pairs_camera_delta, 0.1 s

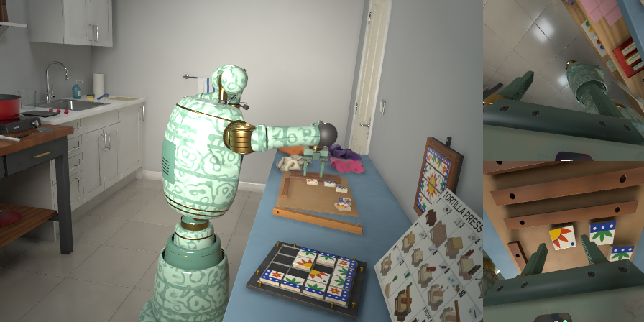R 336 60 1817, -6 96 26, 100 8 -4, 66. L -49 -155 2080, -7 96 27, 44 27 -86, 110. Base. Camera 569, 7 -96 -26

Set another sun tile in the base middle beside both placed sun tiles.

R: position x=+0 y=+3 z=+1 | base forward=+0 left=+0 turn_left=+0.0
